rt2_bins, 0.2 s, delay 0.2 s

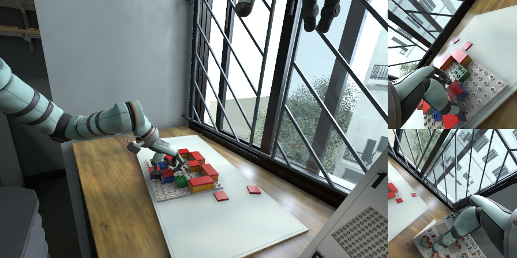R 470 -170 402, 0 0 -100, 100 0 0, 81, tips 13 -10 103, 18 89 104, 3 90 105. L 482 155 37, 0 1 -100, -99 12 0, 17, tips 14 -19 90, 14 -61 91, 5 -36 54. Camera 296 -316 356, 47 82 -33, 88 -48 5

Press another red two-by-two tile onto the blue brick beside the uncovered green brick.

0 128 128 128 128 128 128 0 128 128 128 128 128 128 128 128 128 126 129 132 128 128 128 212 129 124 128 129 133 128 128 128 135
